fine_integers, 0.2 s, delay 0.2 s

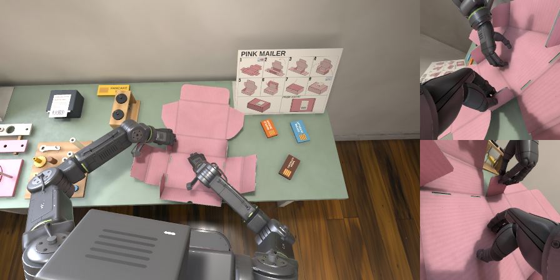R 433 4 14, 1 1 -100, 83 56 1, 49, tips 12 7 104, 18 69 105, 3 68 105, -11 71 102, -23 73 92. L 510 122 77, 27 1 -96, -2 100 0, 0, tips 12 -30 104, 20 -40 105, 3 -42 105, -10 -42 102, -23 -40 92. Base. Camera 133 -88 1042, 39 4 -92, 10 -99 0
43326,448,1435,14742,27716,152,4909,1227,687,10387,1777,6924,10517,338,6788,10475,-1056,7108,10229,-2340,7292,9199,51046,12195,7706,-261,28686,46,0,1226,-3044,10433,2017,-4026,10490,326,-4185,10491,-1026,-4232,10190,-2297,-4002,9195,0,0,0

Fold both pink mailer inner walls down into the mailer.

43190,169,151,14763,27707,-28,4857,1219,977,10411,1767,6993,10588,329,7014,10558,-1058,7172,10230,-2342,7331,9166,46472,12143,6944,-190,27362,-156,0,1622,-5144,9533,1651,-3032,10006,406,-3665,10217,-1003,-3974,10068,-2296,-4081,9198,-9,8,4
